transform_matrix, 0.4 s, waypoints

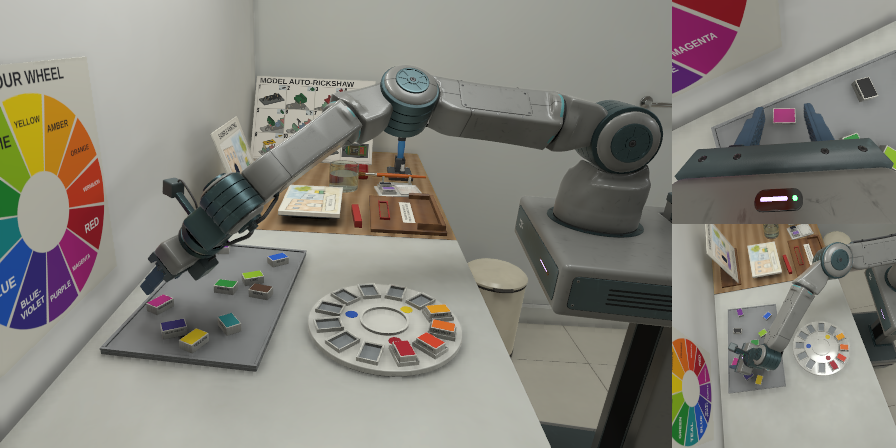R 801 263 69, 65 -22 -73, -31 -95 2, 51. Base. Camera 421 924 463, 13 -92 -37, -99 -16 4
matrix: 0.694 -0.308 0.651 0.801 -0.213 -0.951 -0.223 0.263 0.688 0.016 -0.726 0.069; gripper: 0.051
base: 0.000 0.000 0.000

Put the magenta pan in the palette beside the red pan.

matrix: 0.675 -0.365 0.641 0.811 -0.252 -0.931 -0.265 0.262 0.693 0.017 -0.720 0.058
